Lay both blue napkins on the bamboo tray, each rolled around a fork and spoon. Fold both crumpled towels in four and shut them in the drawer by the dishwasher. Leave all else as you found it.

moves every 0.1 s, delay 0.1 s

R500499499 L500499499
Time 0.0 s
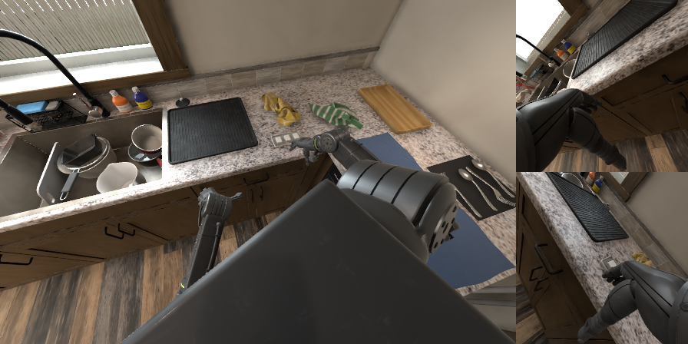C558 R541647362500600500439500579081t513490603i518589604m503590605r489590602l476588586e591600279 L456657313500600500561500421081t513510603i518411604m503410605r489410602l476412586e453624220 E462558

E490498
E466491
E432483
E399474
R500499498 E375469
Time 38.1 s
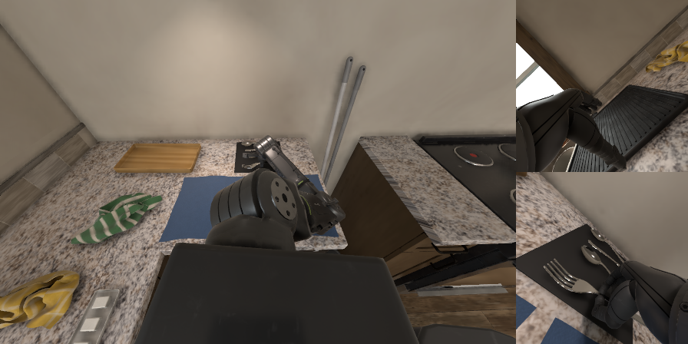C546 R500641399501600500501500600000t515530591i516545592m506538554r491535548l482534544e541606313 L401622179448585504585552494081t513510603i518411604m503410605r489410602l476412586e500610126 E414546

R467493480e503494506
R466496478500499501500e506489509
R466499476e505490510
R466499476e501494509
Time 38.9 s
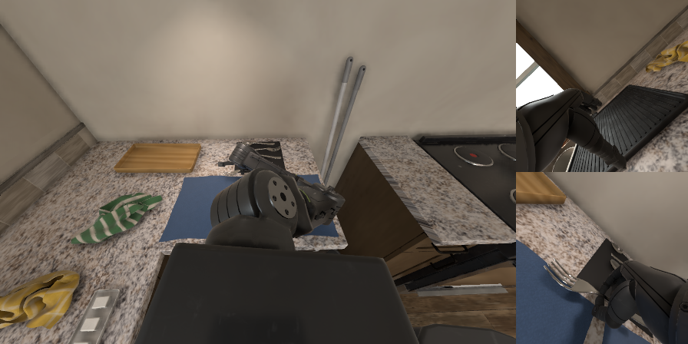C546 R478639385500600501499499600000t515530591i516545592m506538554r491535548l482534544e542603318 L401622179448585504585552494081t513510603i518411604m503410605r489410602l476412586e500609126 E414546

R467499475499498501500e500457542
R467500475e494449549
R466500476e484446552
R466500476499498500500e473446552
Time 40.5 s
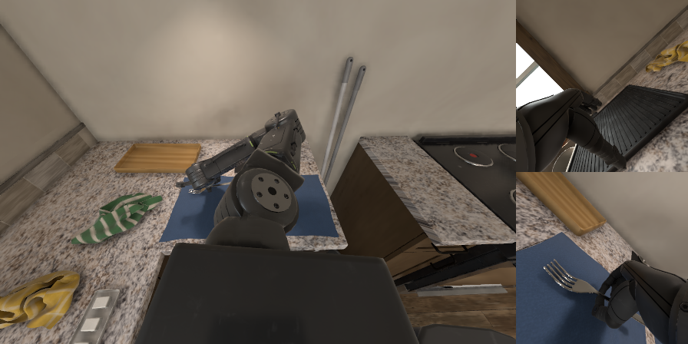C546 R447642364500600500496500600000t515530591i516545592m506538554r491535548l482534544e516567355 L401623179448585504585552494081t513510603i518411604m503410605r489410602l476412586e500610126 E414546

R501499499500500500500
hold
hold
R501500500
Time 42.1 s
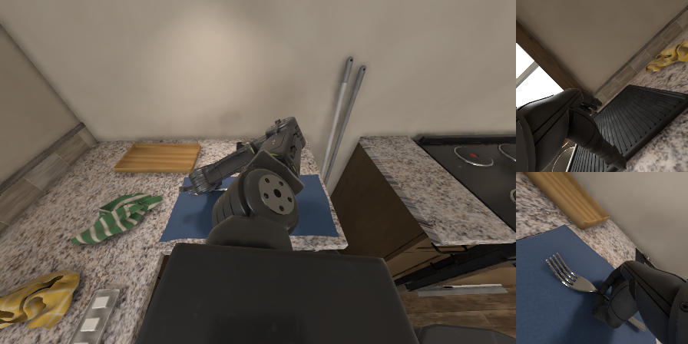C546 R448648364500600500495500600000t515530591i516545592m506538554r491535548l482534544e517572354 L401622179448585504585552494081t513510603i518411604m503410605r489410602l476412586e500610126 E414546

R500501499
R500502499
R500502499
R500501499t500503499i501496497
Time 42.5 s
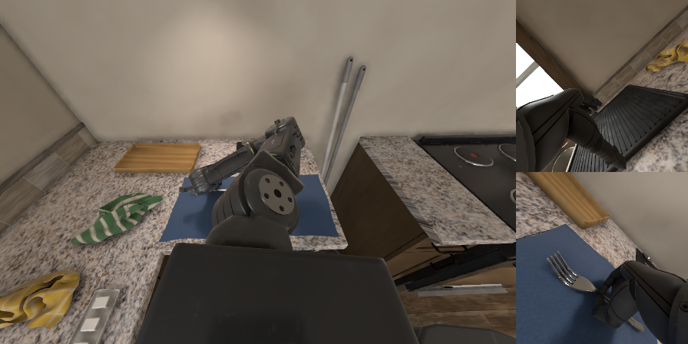C546 R448649364500600500495500600000t515530591i516545592m506538554r491535548l482534544e516572354 L401622179448585504585552494081t513510603i518411604m503410605r489410602l476412586e500610126 E414546

Rt500501499i500499499
Rt500499500i500501500
Rt500499500
Rt501498500i500502500
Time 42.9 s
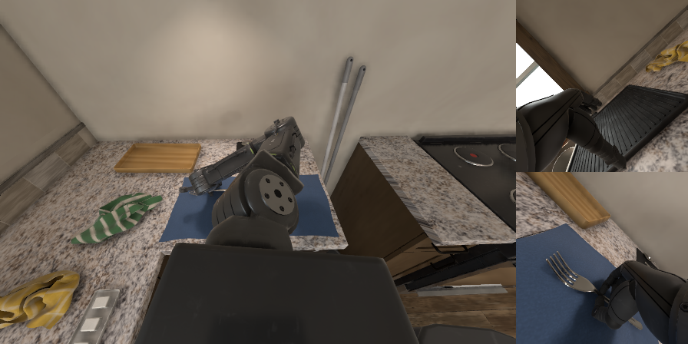C546 R448649364499600500495500600000t514529591i515546592m506538554r491535548l482534544e516572354 L401622179448585504585552494081t513510603i518411604m503410605r489410602l476412586e500610126 E414546

Rt501498500i500502500
Rt500498500
Rt500499500i500503500m500500502r500500501l500500501
Ri499504500m500499505r500500503
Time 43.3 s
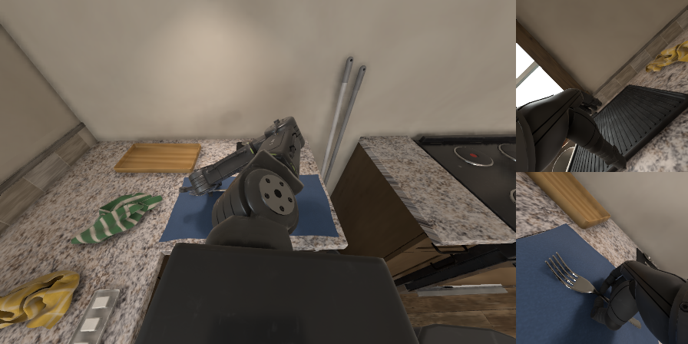C546 R448649364499600500495500600003t515527591i516548592m506538554r491535548l482534544e516572354 L401622179448585504585552494081t513510603i518411604m503410605r489410602l476412586e500610126 E414546

Rt500498500i499506500m500499506r500499503l501499504
Rm500500505r501498503l500499503
Ri500502499m500500504r501498503l500500503
Rl500500502
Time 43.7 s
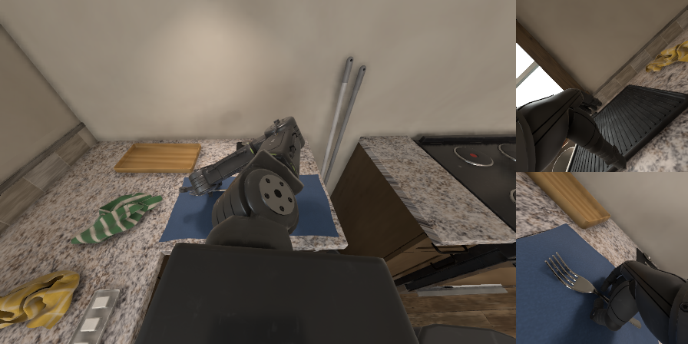C546 R448649364499600500495500600008t515525591i515554592m506537560r492533552l482533547e516572354 L401622179448585504585552494081t513510603i518411604m503410605r489410602l476412586e500610126 E414546

Rr500500502
Rt500498500i500502500r499501503l501499502
hold
Rt500498500r500501501
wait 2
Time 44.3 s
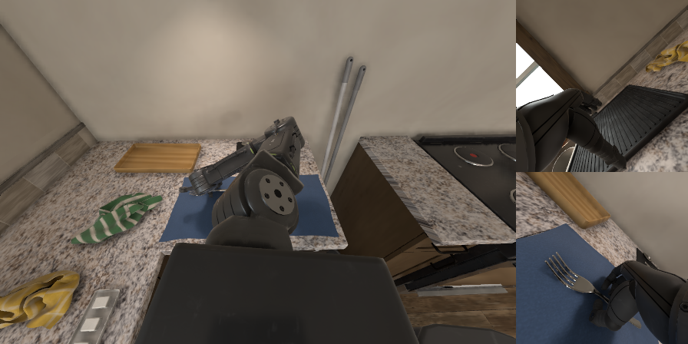C546 R448649364499600500495500600011t515523591i515556592m506537562r492534555l482533550e516572354 L401622179448585504585552494081t513510603i518411604m503410605r489410602l476412586e500610126 E414546

hold
R501490499
R501480501e505490501
R504473505e510486500
R508472511e517489497
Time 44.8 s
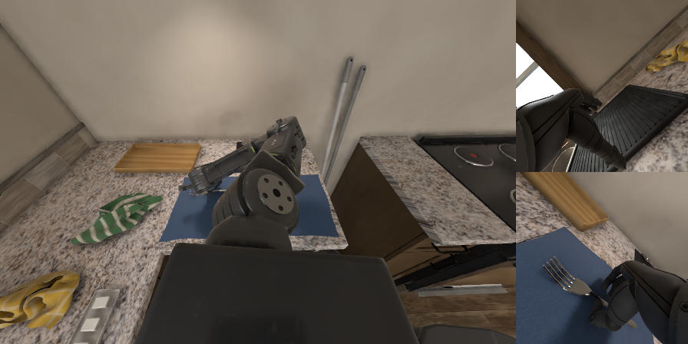C546 R448645364499600500495500600011t515523591i515556592m506537562r492534555l482533550e517571354 L401622179448585504585552494081t513510603i518411604m503410605r489410602l476412586e500609126 E414546

R518476523e531501488
R528480535e542513479
R536487543e545523472
R539492544e541530468
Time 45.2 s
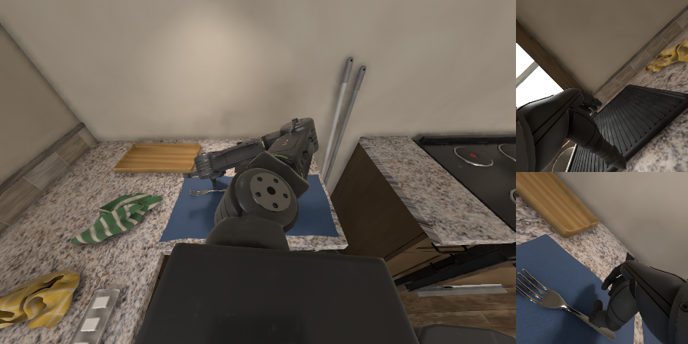C546 R454637373499600500495500600011t515523591i515556592m506537562r492534555l482533550e526570351 L401623179448585504585552494081t513510603i518411604m503410605r489410602l476412586e500610126 E414546

R538496542e532533468
R536499540e524532470
R535500539501501500500e517526475
R535501538501502500500e511522479
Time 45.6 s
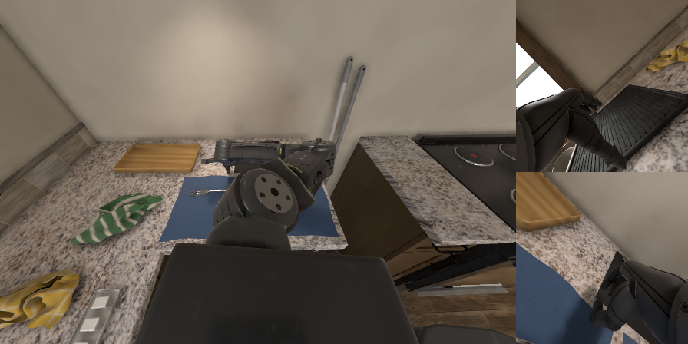C546 R466636387499600499495501600011t515523591i515556592m506537562r492534555l482533550e538580340 L401622179448585504585552494081t513510603i518411604m503410605r489410602l476412586e500609126 E414546

R535502538e507518483
R536502537501502499500e503518486
R536503537501502499500e501516489
R536503537501503500500e499511494
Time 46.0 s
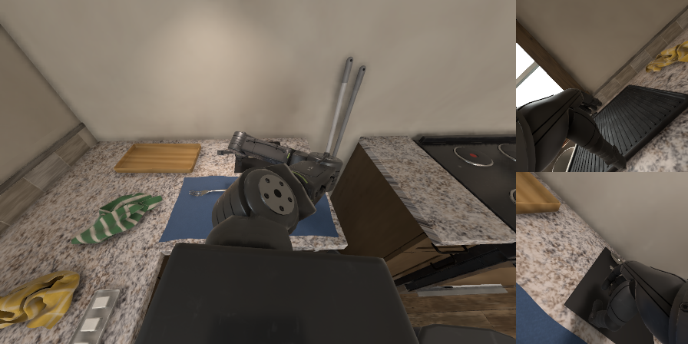C546 R478637400500600499497501600011t515523591i515556592m506537562r492534555l482533550e541587334 L401623179448585504585552494081t513510603i518411604m503410605r489410602l476412586e500610126 E414546

R536504537501503500500e496512495
R536505537501503500500e494510498
R534507534501503500500
R531507530501503499500
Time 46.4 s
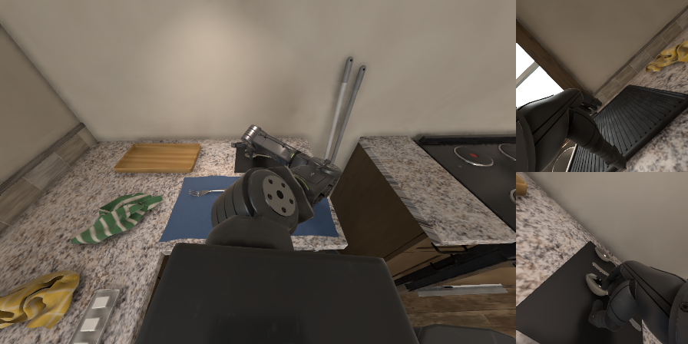C546 R490638412500600499500501600011t515523591i515556592m506537562r492534555l482533550e540590332 L401622179448585504585552494081t513510603i518411604m503410605r489410602l476412586e500610126 E414546

R525505524501503499500
R518504517
R510502510
hold
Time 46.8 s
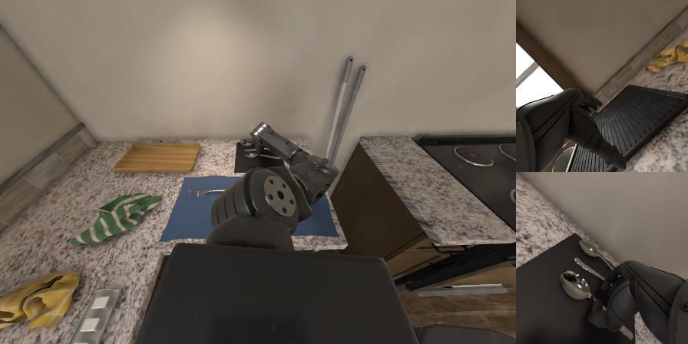C546 R498640420500600500503500600011t515523591i515556592m506537562r492534555l482533550e539590333 L401622179448585504585552494081t513510603i518411604m503410605r489410602l476412586e500610126 E414546

hold
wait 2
R500501499500501500500
R500503499
R499506499
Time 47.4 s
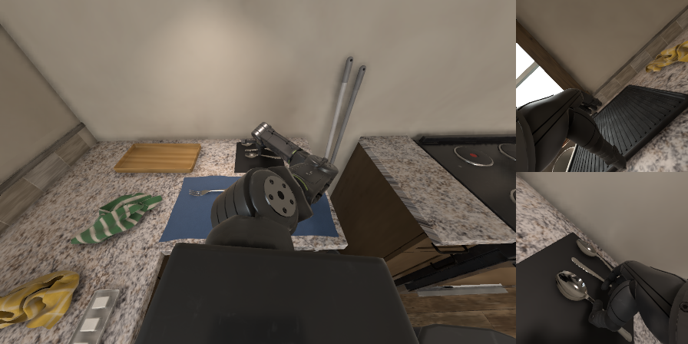C546 R499641421500600500503500600011t515523591i515556592m506537562r492534555l482533550e538590334 L401622179448585504585552494081t513510603i518411604m503410605r489410602l476412586e500610126 E414546

R499508500500501500500
R499510500
R499510500
R500509499
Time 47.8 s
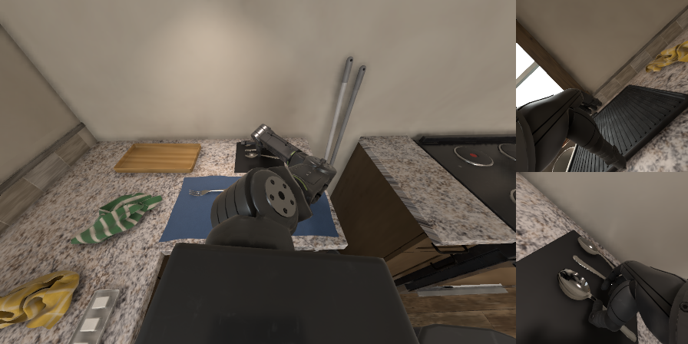C546 R498643421500600500505500600011t515523591i515556592m506537562r492534555l482533550e537591334 L401622179448585504585552494081t513510603i518411604m503410605r489410602l476412586e500610126 E414546

R500508499
R500506499
R500505499
hold
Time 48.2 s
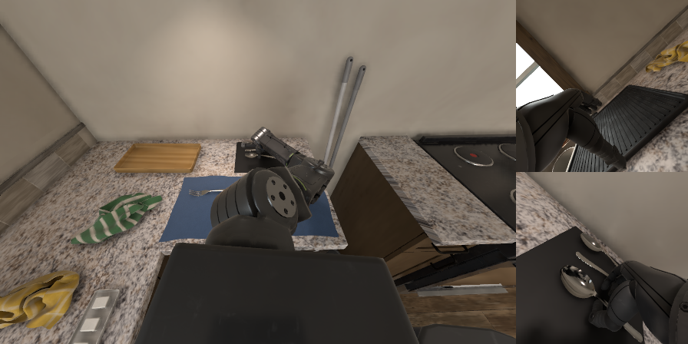C546 R498647421500600500505500600011t515523591i515556592m506537562r492534555l482533550e536592334 L401622179448585504585552494081t513510603i518411604m503410605r489410602l476412586e500610126 E414546

hold
hold
hold
Rt500505500i500495500
hold
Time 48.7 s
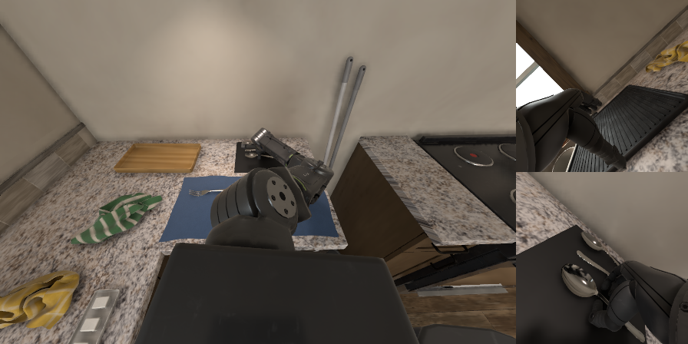C546 R498647421500600500505500600011t515523591i515556592m506537562r492534555l482533550e536593334 L401622179448585504585552494081t513510603i518411604m503410605r489410602l476412586e500610126 E414546

Ri500495500
Ri501495500
Rt500501500i501495500
Rt500501500i501495500
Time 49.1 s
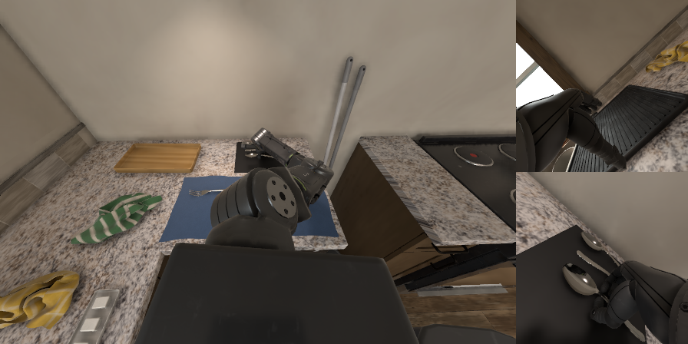C546 R498647421500600500505500600003t515528591i515549592m506537562r492534555l482533550e536593334 L401622179448585504585552494081t513510603i518411604m503410605r489410602l476412586e500610126 E414546

Rt500503500i500495500
Rt500504500i500495500
Rt500505499
Rt500501498i500498498
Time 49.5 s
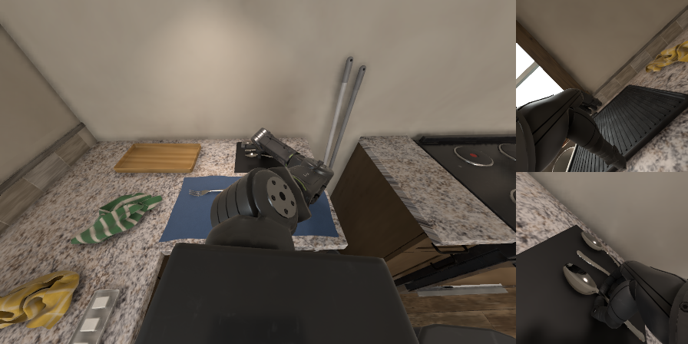C546 R498647421500600500505500600000t515530591i516544593m506537562r492534555l482533550e536593334 L401622179448585504585552494081t513510603i518411604m503410605r489410602l476412586e500610126 E414546

Rt500505497i501495496m500500498r500500498l500500498
Ri501495497m500500497
Rr500500497
Rm500500497l501500498
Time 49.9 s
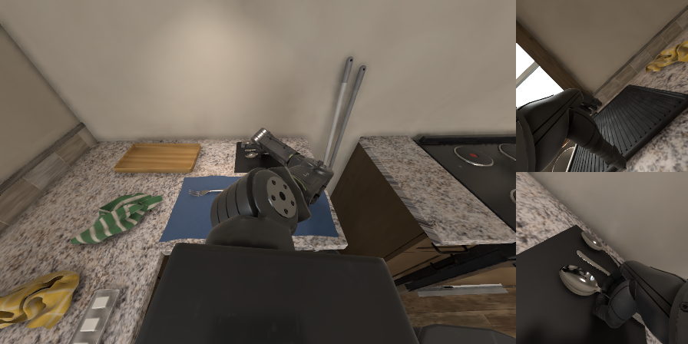C546 R498647421500600500505500600000t514532590i516541591m506537560r492534553l482533548e536593334 L401622179448585504585552494081t513510603i518411604m503410605r489410602l476412586e500610126 E414546

Rt501504499m500500497r500500498
Rr500500498l501500498
Rm500500497r500500498l500500498
Rr500500498
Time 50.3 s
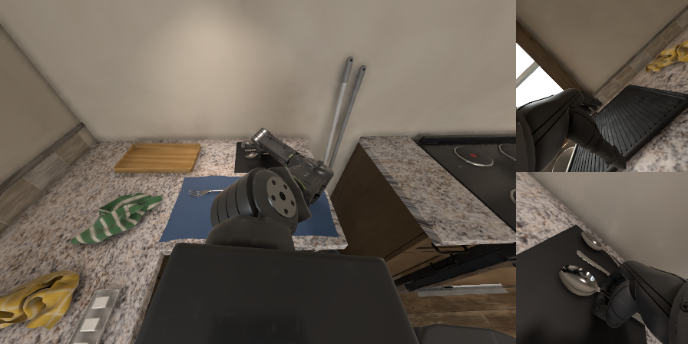C546 R498647421500600500505500600000t514533590i516541591m506537556r492534551l483533546e536593334 L401622179448585504585552494081t513510603i518411604m503410605r489410602l476412586e500610126 E414546

Rl500501499
Rm500501499r499501499l500501499
hold
Rr500501499l500501499
Rr500501499
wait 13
Rt500502499i500500499m500500501r500500501l500500501
Rt500499500i499504500m500499504l501498503
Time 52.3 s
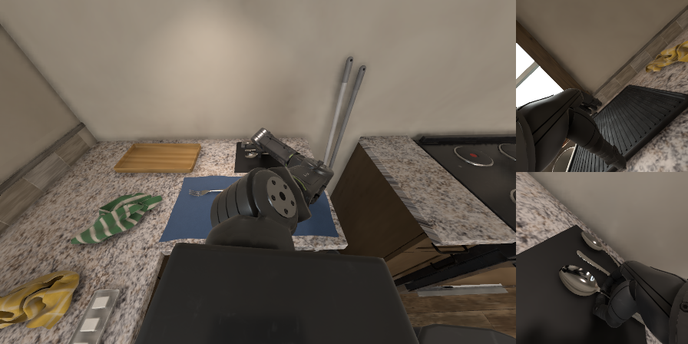C546 R498647421500600500505500600000t515533590i516541591m506538555r492535548l482535544e536593334 L401622179448585504585552494081t513510603i518411604m503410605r489410602l476412586e500610126 E414546

Rt500498500i499507500m499499507r500500504l500499504
Ri499506501r500499503
Rm500500504l500500502
Rt500497500i499504500m500500502r500500502
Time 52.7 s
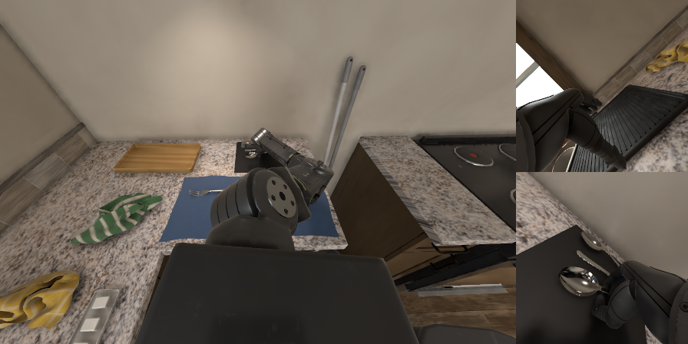C546 R498647421500600500505500600000t514531590i515548592m505537561r492535552l482533548e536593334 L401622179448585504585552494081t513510603i518411604m503410605r489410602l476412586e500610126 E414546

Rt500495501i499506500r500500502l500500501
Rl500500501
Rt500497500r500500502l500500501
Rt500497500
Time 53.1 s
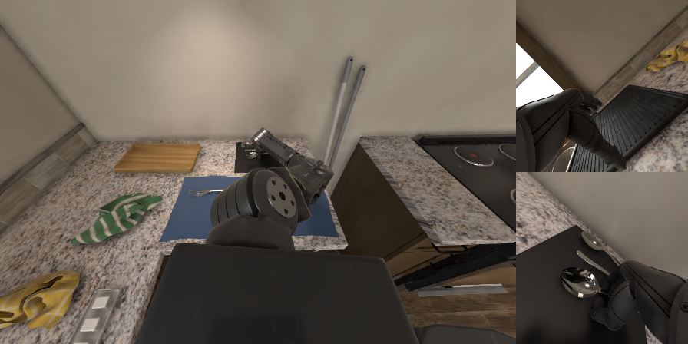C546 R498647421500600500505500600006t514527591i515554592m505537562r492534554l482533549e536593334 L401622179448585504585552494081t513510603i518411604m503410605r489410602l476412586e500610126 E414546

Rl500500501
Rr500499501
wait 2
R500498499
hold
R500497499
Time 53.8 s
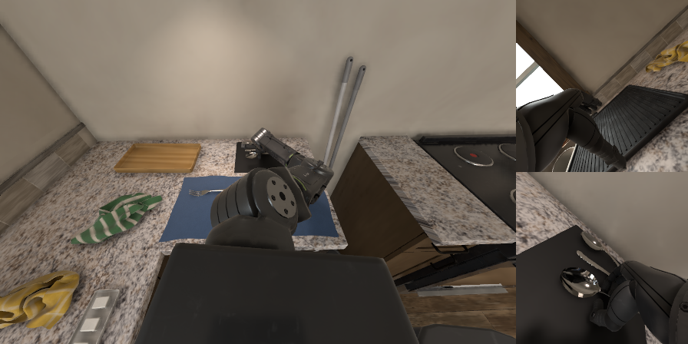C546 R498647421500600500505500600009t514524591i514554592m505536562r492533556l482533550e536593334 L401622179448585504585552494081t513510603i518411604m503410605r489410602l476412586e500610126 E414546

R500497499
hold
hold
hold
R500499500500499500500
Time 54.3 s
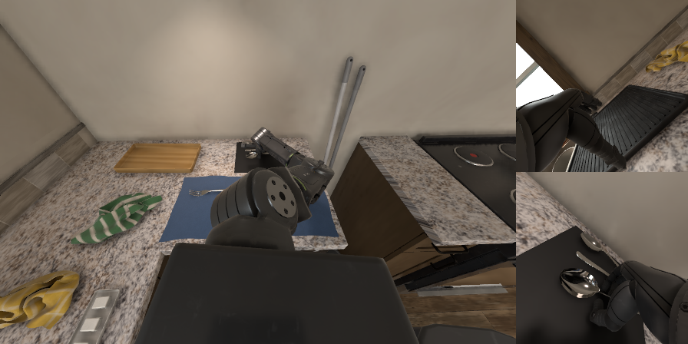C546 R498647421500600500505500600009t514524591i514554592m505536562r492533556l482533550e536593334 L401622179448585504585552494081t513510603i518411604m503410605r489410602l476412586e500610126 E414546

R500498500500496500500
R500498501501493500500
R500498502501491500500
R499499502500489501500
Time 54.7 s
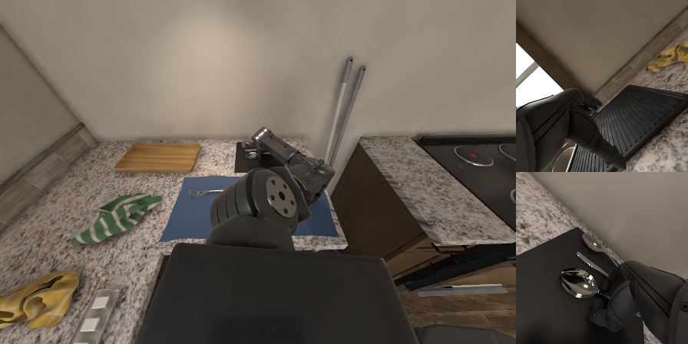C546 R498646422500600500500500600009t514524591i514554592m505536562r492533556l482533550e537592334 L401622179448585504585552494081t513510603i518411604m503410605r489410602l476412586e500610126 E414546

R499499502500489501500
R499499501500489500500
R499498501501491500500
R499498501500492500500
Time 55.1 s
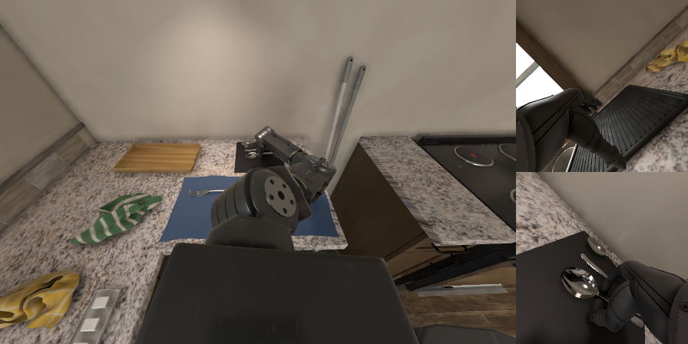C546 R498646423500600500488500599009t514524591i514554592m505536562r492533556l482533550e537591334 L401622179448585504585552494081t513510603i518411604m503410605r489410602l476412586e500610126 E414546

hold
R500499500500497500500
hold
hold
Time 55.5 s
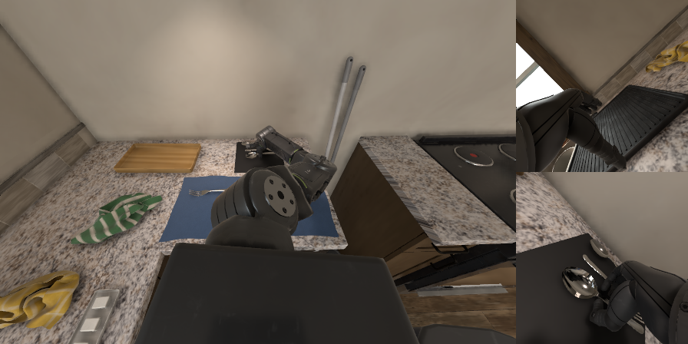C546 R498646423500600500482500598009t514524591i514554592m505536562r492533556l482533550e538590335 L401622179448585504585552494081t513510603i518411604m503410605r489410602l476412586e500610126 E414546

hold
R500500498t500505500i501495500
hold
R500501498i501495500
Ri500494500
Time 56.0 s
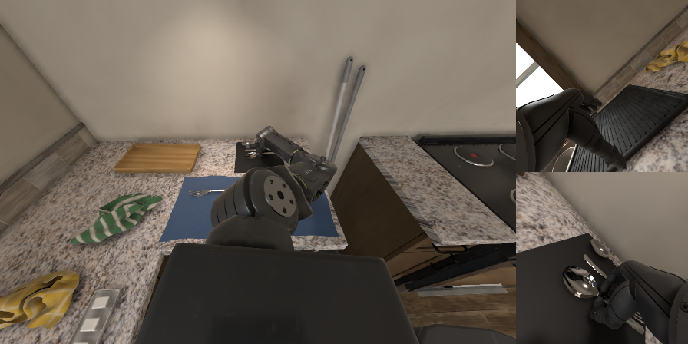C546 R498646423500600500482500598003t514528591i515550592m505536562r492533556l482533550e538590335 L401622179448585504585552494081t513510603i518411604m503410605r489410602l476412586e500610126 E414546

R500500499i500495500
Rt500502500i500495500
Rt500503499i500499499
Rt500501499i500498498
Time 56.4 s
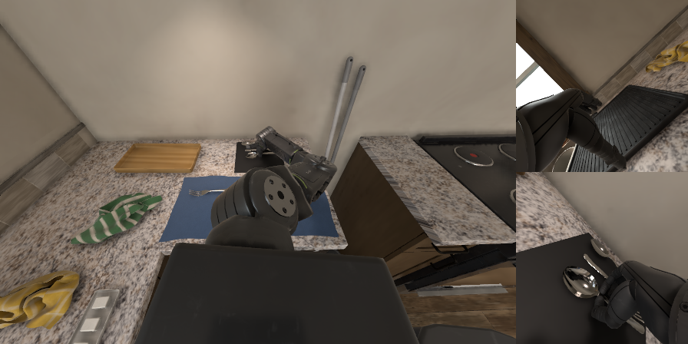C546 R498646423500600500482500598000t514529591i515546593m505536562r492533556l482533550e538590335 L401622179448585504585552494081t513510603i518411604m503410605r489410602l476412586e500610126 E414546

Rt501503498i501495497m500500498r500500498l501500498
Rm500500497
Rt501504498r500500497
R500498499m500500497l500500498
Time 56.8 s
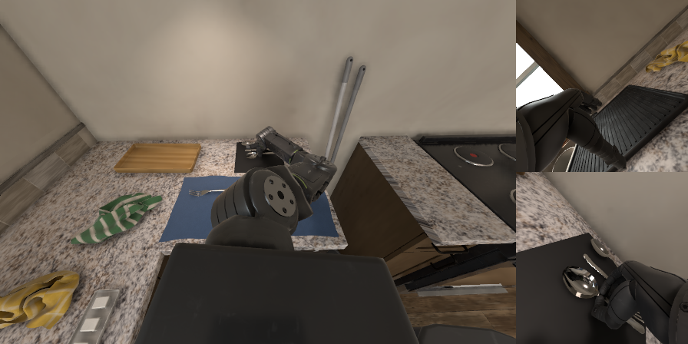C546 R498646423500600500482500598000t515530590i516545591m505536560r492533554l482533548e538590335 L401622179448585504585552494081t513510603i518411604m503410605r489410602l476412586e500610126 E414546

R500497499r500500498
R500494499m500500497r500500498l500500498
R500492499
R500490499i501496498m500500497r500500498l500501498e501501499
